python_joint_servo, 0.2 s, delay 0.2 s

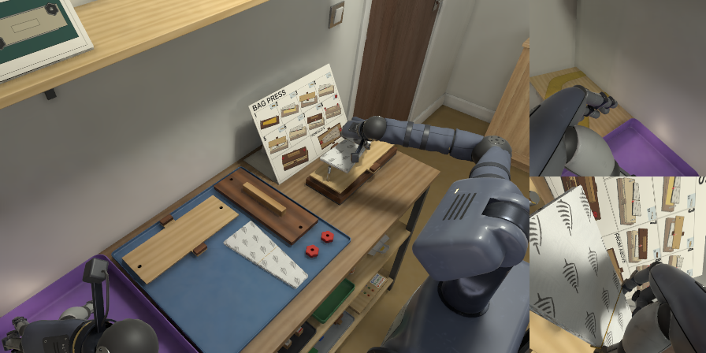R joints 82 80 -85 98 42 -64 18, 547 -580 138, -2 -60 -80, 100 -2 -1, 49, tips 15 3 125, 15 90 126, 6 45 62, -10 42 56, -22 42 51. L joints 92 82 -53 112 62 -81 100, 535 446 421, 69 -33 -65, -48 -87 -7, 96, tips 15 12 123, 21 -106 124, 4 -106 125, -13 -107 122, -28 -104 102. Torso joints 627. Camera 66 488 1029, 47 -56 -68, -77 -64 -1
right.servo_j([1.439, 1.400, -1.492, 1.708, 0.737, -1.118, 0.321])
right.gripper.move(0.049)
right.move_thumb(0.015, 0.003, 0.125)
right.move_index(0.015, 0.090, 0.126)
right.move_middle(0.006, 0.045, 0.062)
right.move_ring(-0.010, 0.042, 0.056)
right.move_little(-0.022, 0.042, 0.051)
left.servo_j([1.606, 1.440, -0.918, 1.947, 1.089, -1.414, 1.743])
left.gripper.move(0.096)
left.move_thumb(0.015, 0.012, 0.123)
left.move_index(0.021, -0.106, 0.124)
left.move_middle(0.004, -0.106, 0.125)
left.move_ring(-0.013, -0.107, 0.122)
left.move_little(-0.028, -0.104, 0.102)
torso.move(0.627)

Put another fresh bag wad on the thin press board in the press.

right.servo_j([1.362, 1.386, -1.519, 1.648, 0.676, -1.049, 0.407])
right.gripper.move(0.034)
right.move_thumb(0.015, 0.016, 0.125)
right.move_index(0.016, 0.079, 0.127)
right.move_little(-0.021, 0.041, 0.052)
left.servo_j([1.606, 1.441, -0.918, 1.947, 1.090, -1.413, 1.743])
